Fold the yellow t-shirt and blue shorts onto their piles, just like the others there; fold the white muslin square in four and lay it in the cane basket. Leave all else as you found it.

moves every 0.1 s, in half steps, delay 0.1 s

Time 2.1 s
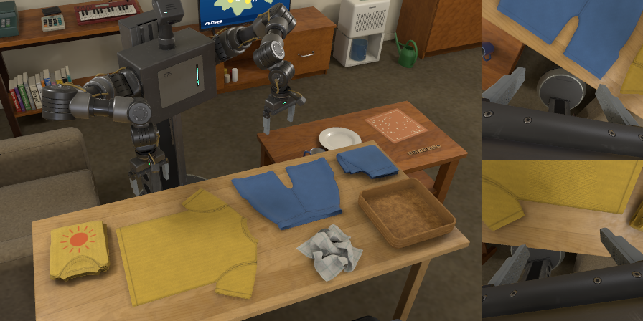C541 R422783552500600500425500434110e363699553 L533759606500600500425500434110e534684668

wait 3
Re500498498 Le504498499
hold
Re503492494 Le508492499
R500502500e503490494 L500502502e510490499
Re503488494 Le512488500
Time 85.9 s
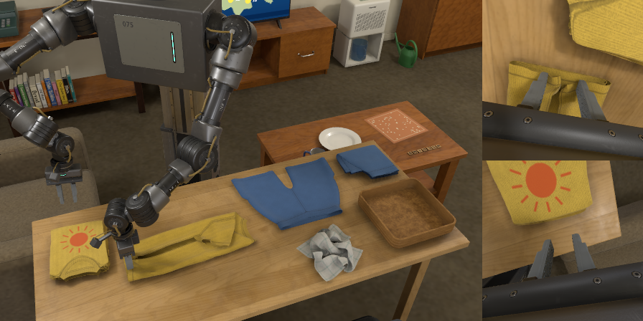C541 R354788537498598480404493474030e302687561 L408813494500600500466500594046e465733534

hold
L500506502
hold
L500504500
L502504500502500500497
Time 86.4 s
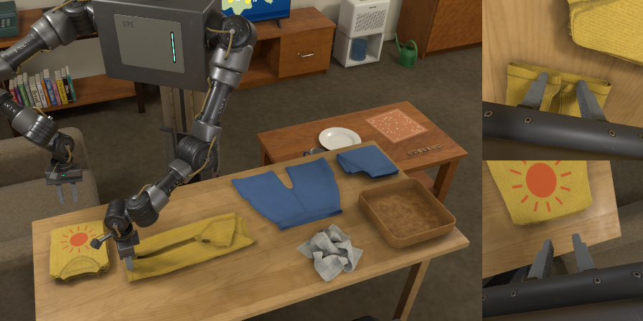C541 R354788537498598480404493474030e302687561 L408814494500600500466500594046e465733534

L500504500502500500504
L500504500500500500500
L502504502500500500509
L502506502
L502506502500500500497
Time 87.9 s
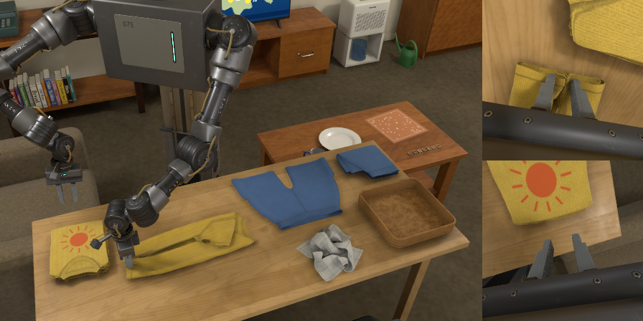C541 R354788537498598479404493474030e302687561 L408814494499600500466500594025e465733534

hold
L502506500500500500495
hold
L502506502502500500495
hold
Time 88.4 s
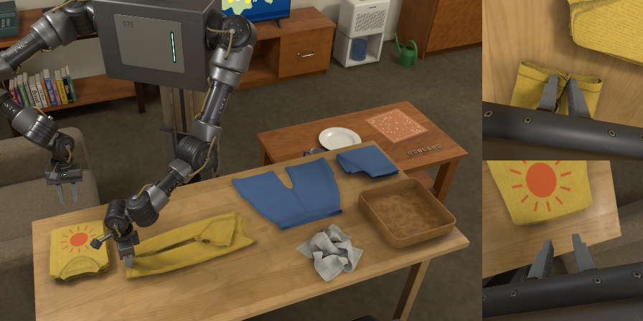C541 R354788537498598479404493474030e302687561 L408814494499600500466500594013e465733534

L502504500500500500496
hold
L502506500500500500496
hold
hold
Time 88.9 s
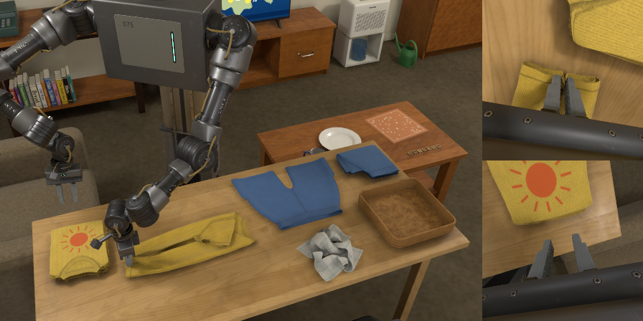C541 R354788537498598480404493474030e302687561 L408814494499600500466500594009e465733534

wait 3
L502504502
hold
hold
L502506500
hold
hold
L500500500
Le496488485
Le494476469
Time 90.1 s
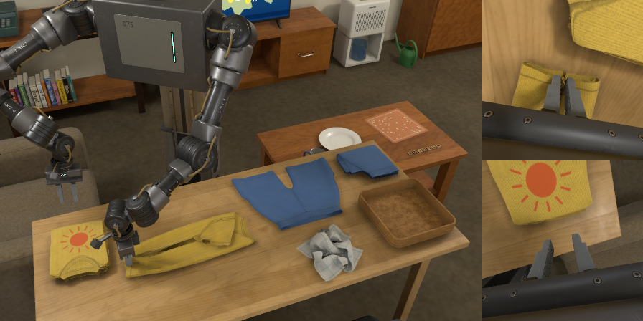C541 R354788537498598479404493474030e302687561 L408814494499600500466500594009e465733534

Le493470463
Le491470464
Le488470468
Le486468470
Le484468471
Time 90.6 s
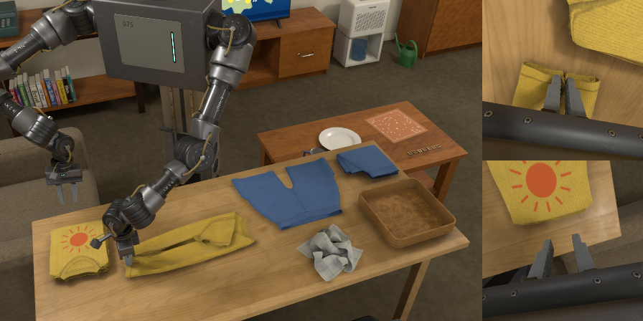C541 R354788537498598480404493474030e302687561 L408814494499600500466500594009e464726526

Le481470475
Le481472479
Le481472481
Le480474485
Le484476488
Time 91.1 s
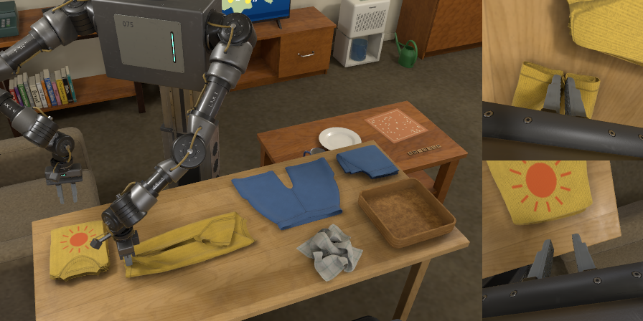C541 R354788537498598480404493474030e302687561 L408814494499600500466500594009e460719520

L506496503
L515490506500500502500
L521482507499502504500
L523476507499500506500
L525474510499500506500e558504478
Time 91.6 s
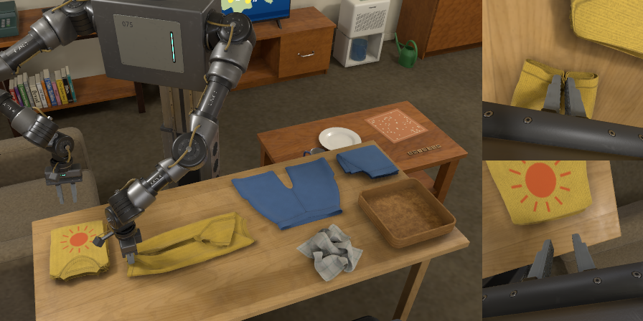C541 R354788537498598480404493474030e302687561 L410812495498600499466500594009e464717516

L525474512497500506500e557502480
L525472510497500506500
L527472510499500506500
L531472510499500506500
L533470513499500506500
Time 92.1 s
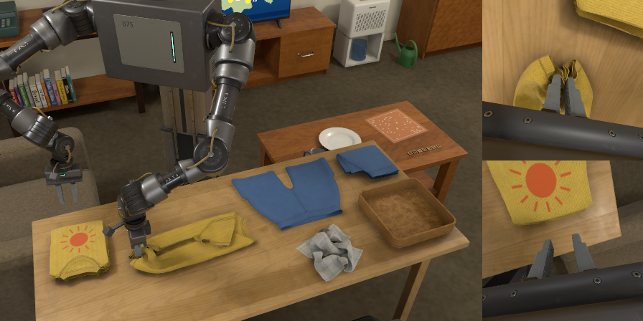C541 R354788537498598480404493474030e302687561 L417805497493600497466500594009e479718512

L533470513499500506500
L533470513499500506500e554494488
L534468513497500508500e557484482
L536468513497500508500e557476480
L538468516499500508500e561474481
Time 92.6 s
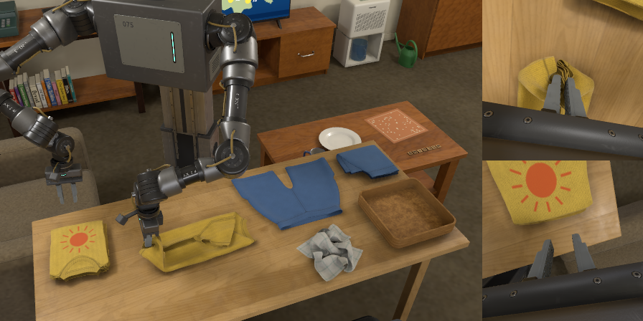C541 R354788537498598480404493474030e302687561 L425797501487599495466500594009e494718509

L540466516499502510500e565478487
L540464516496502512500e569490498
L542462516496500512500e571498510
L544462516496500512500e573498515
L544460516496500512500
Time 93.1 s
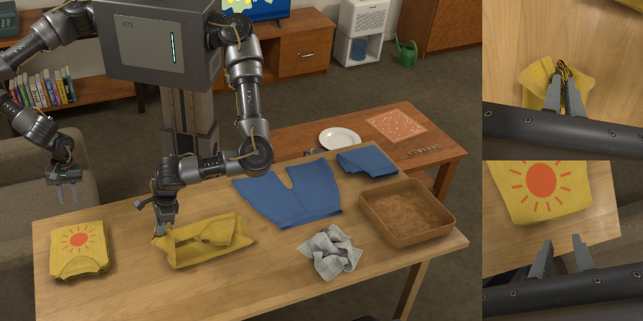C541 R354788537498598480404493474030e302687561 L435788505478597492467500594009e511714507

L546466519496500512500
L546468517496500512500
L546476517496500512500
L546482519496500512500
L546490519496500514500
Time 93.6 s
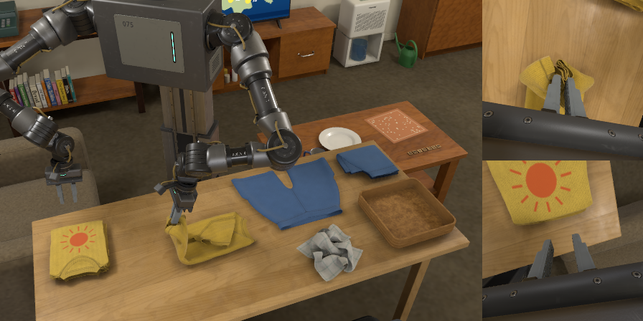C541 R354788537498598480404493474030e302687561 L447780509469594489467500594009e530711512

L548498519496500514500
L551506522496500516500
L551512522496500516500
L550516519496500516500
L548520517493500517500
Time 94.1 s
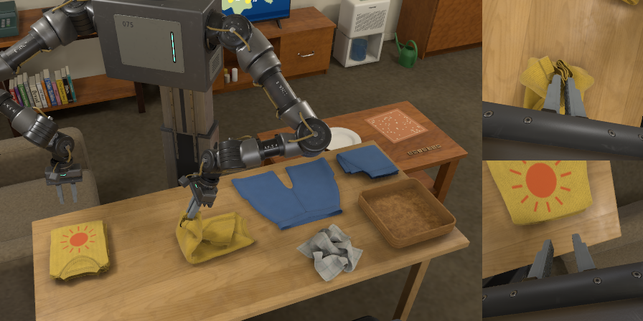C541 R354788537498598480404493474030e302687561 L459780514458589485466500594009e552710526

L548522519493500517500
L548524519494500515500
L542524516494500515500
L538524514496500514500
L536524513496500512500
